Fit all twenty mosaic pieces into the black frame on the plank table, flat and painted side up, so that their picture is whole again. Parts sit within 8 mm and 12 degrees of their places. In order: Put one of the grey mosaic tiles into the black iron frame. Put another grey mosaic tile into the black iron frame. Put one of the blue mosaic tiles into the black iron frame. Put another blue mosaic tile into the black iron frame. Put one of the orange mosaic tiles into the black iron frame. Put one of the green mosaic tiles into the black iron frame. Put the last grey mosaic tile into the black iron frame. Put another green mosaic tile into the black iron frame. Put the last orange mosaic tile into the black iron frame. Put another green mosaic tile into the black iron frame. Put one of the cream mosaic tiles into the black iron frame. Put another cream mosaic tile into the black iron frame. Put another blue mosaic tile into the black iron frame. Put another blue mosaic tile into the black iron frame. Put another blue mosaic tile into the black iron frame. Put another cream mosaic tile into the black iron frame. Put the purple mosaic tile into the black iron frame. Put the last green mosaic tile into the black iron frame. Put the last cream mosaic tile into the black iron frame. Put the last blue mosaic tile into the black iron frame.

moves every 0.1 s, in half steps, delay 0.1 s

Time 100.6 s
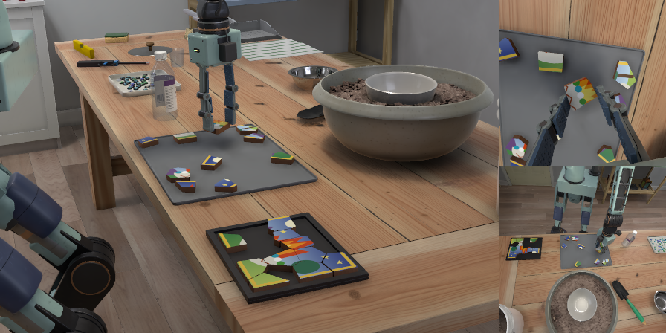C521 R482609602501600501575499566048e436466586

R522488382499512503500
R521490384500512500500
R522492382499512498500
R521494380498510501500
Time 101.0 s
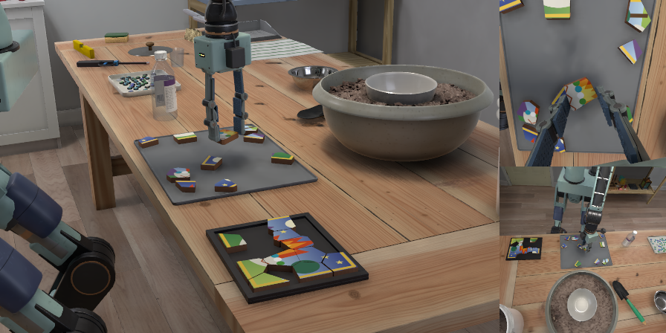C521 R487607576501600501581499559048e443461571

R522496382498510501500
R522496382498512501500
R520498383498512501500
R521498384498512501500
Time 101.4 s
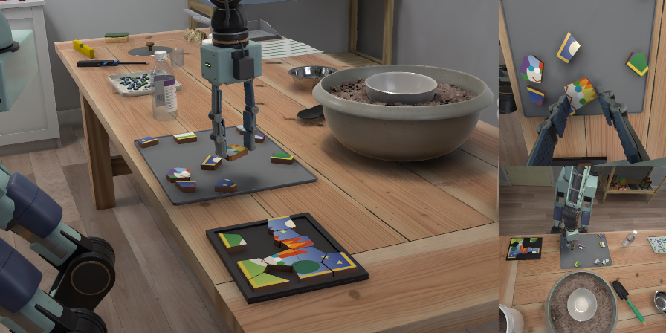C521 R491606551500600500585500552048e450459557

R522500382500512500500
R522502382500512500500
R520504383499512498500
R521504384497512499500
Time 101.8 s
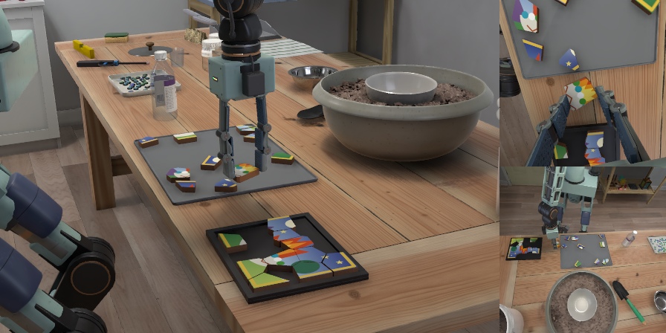C521 R496607526500600501590500544048e455461541

R522504382498512501500
R522506384500510500500
R521510384499510498500
R521512386499512498500e518534443
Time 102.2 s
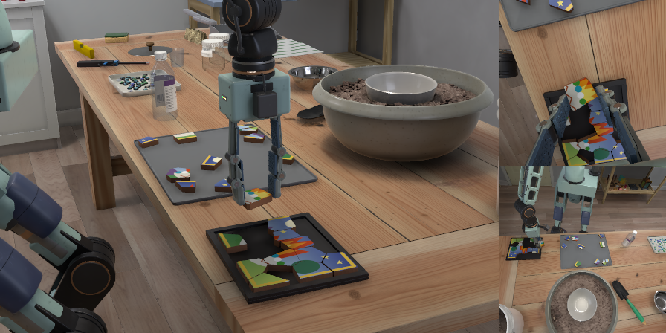C521 R501608500500600500593500537048e459466526

R519514398498510501500
R515516416498508501500
R511516441499506498500
R507514466499504498500
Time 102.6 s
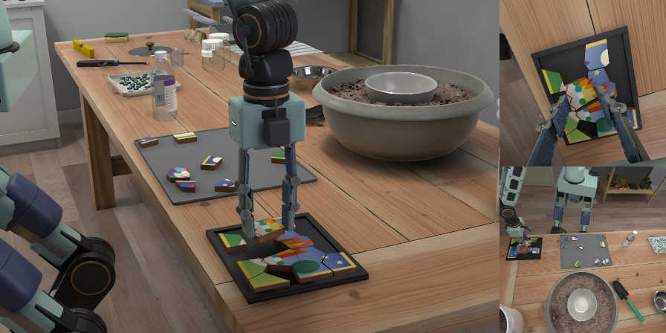C521 R504611482500600500595500530048e462474517

R505508483
hold
hold
hold
hold
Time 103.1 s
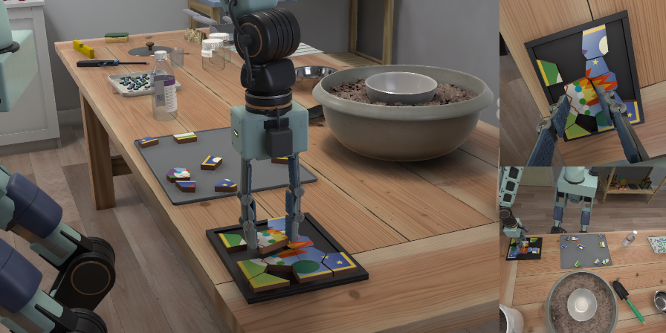C521 R505613479500600500596500530048e462475516

R500500500
R498502501
R498506501
R499508503
R501508502
R500506500
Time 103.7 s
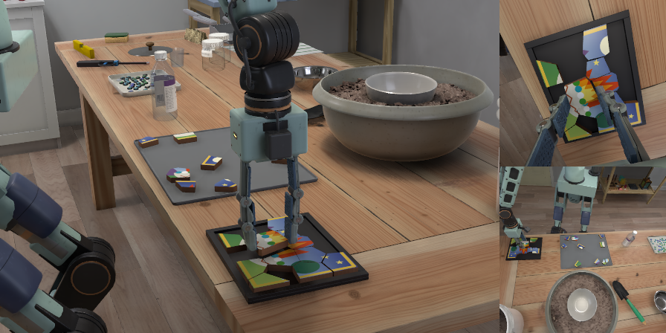C521 R504614480500600500596500530048e463476515

R500508500
R500508500
R500508500
hold
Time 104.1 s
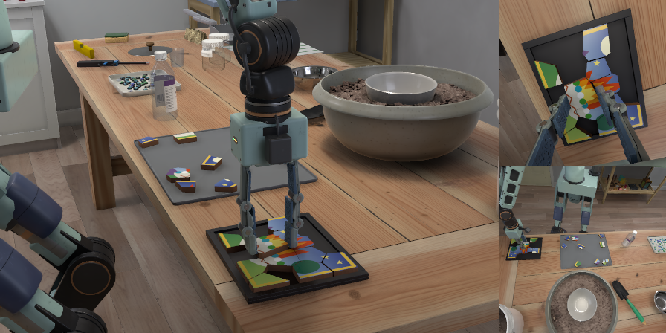C521 R504616480500600500596500530048e463477515

hold
hold
R500500500500500500517
hold
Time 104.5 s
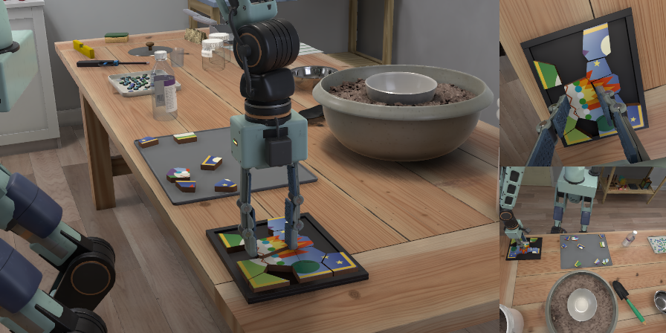C521 R504616480500600500596500530048e463477515

hold
hold
hold
hold
R500492500
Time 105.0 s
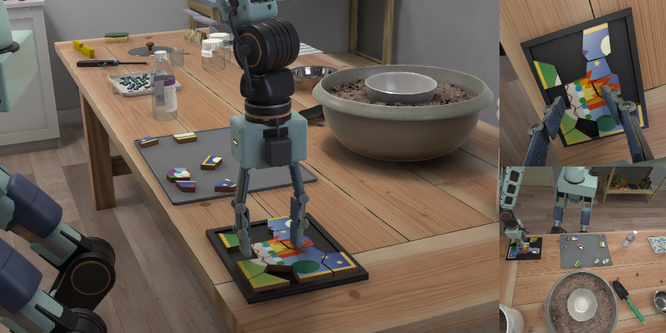C521 R504616480500600500596500530066e463477515

R500480500
R498476507
R494480519
R487484541500500500497
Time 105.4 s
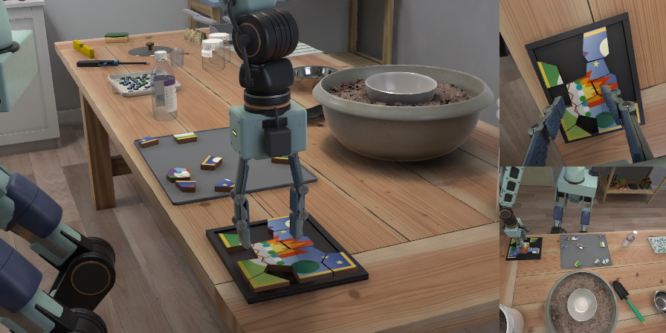C521 R504612482500600500596500530066e462473517

R480486564
R473486586
R468488602
R464490613
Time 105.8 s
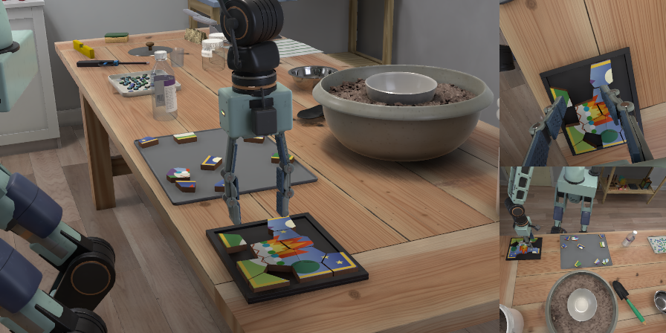C521 R498609499501600500596499530063e458466527

R462492613501498502500
R464494613
R464496613
R465498612
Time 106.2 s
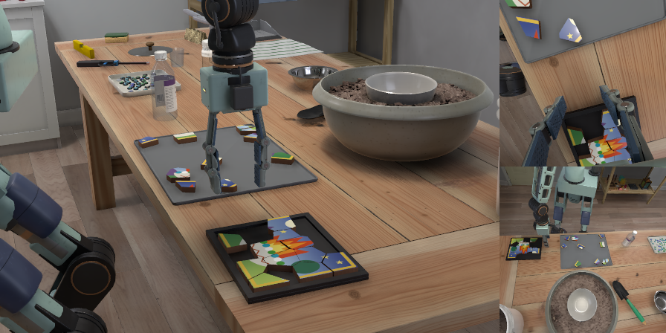C521 R490607524500600500595500530063e453460542

R464498615
R462498615
R464500613502498499500
R464502615
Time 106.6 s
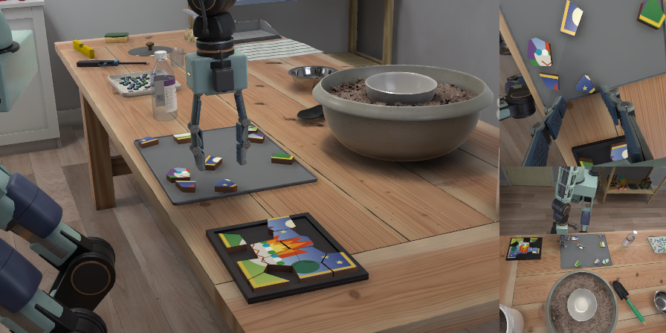C521 R482607549500600500595500531063e447457557

R465504612
R465504616
R464504615500498500500
R464506613
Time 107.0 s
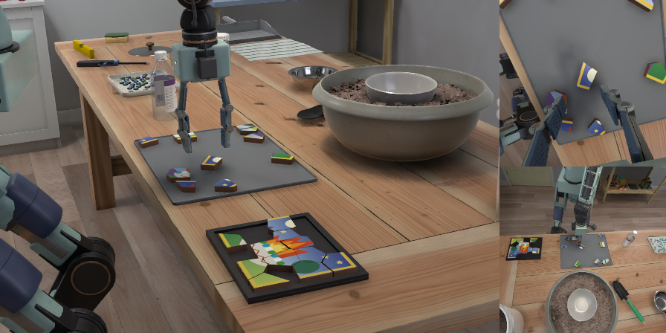C521 R474608574500600500595500532063e439458574

R464508615
R464510613
R464510613
R465512606
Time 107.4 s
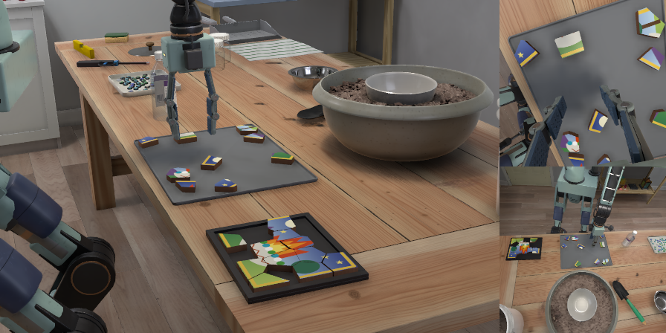C521 R466610598500600499595500532063e427462590

R471514593503498501500
R477516572
R486516545
R492510526
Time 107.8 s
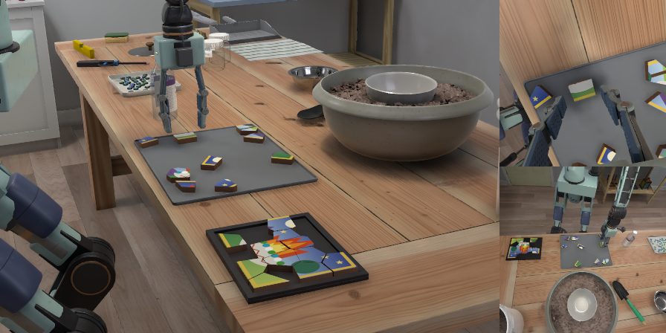C521 R461613614500600500595500533063e421467598

hold
hold
hold
hold
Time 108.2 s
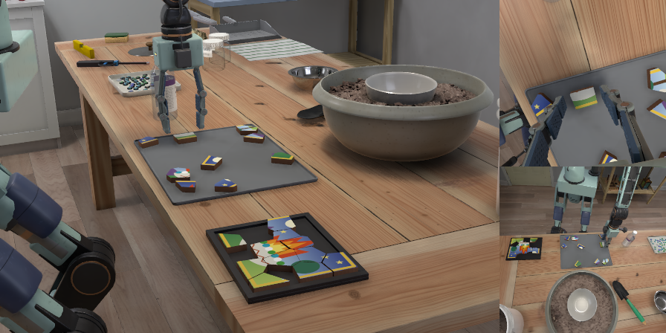C521 R461614615500600500595500533063e421468599

R500510500
R500518500
R500520500
R500512500500500500475
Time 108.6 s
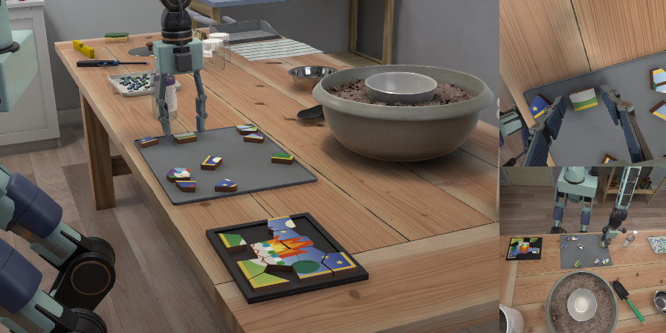C521 R461617615500600500595500533063e422470600

R500506500
R500502500
hold
hold
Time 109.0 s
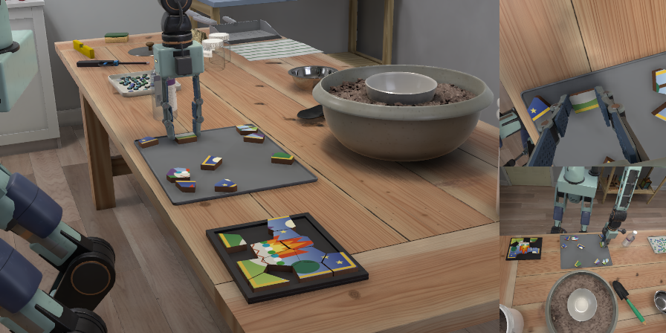C521 R461617615500600500595500533044e423470600

hold
R500498500500500500492
R500486500
R501472497
R504470486500504500500
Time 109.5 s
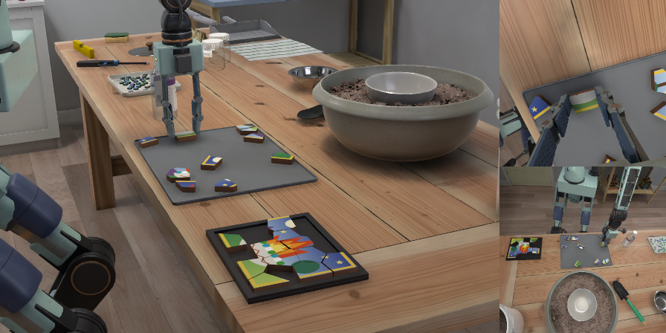C521 R461615615500600500595500533044e421468599

R507478472500510500500
R513482447500518500500
R519482423500526500500
R525484404500534500500
